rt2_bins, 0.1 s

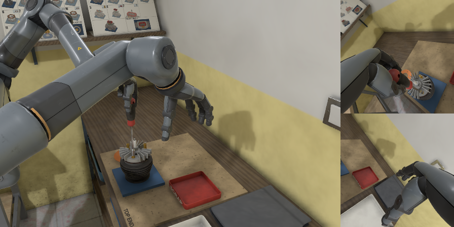R 515 -337 417, 0 1 -100, 94 35 0, 96, tips 17 -13 122, 29 106 123, 6 107 125, -18 107 121. L 489 -19 352, 0 0 -100, -53 -85 0, 32, tips 16 -23 124, 26 -71 125, 6 -71 125, -13 -41 60. Base. Camera 223 -862 738, 40 81 -43, 89 -45 -2

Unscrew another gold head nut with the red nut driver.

0 128 128 128 128 128 128 0 128 128 128 128 128 128 128 128 128 128 128 128 128 128 128 128 128 84 146 128 128 128 128 128 128 128 128 128 128 128 129 128 128 128
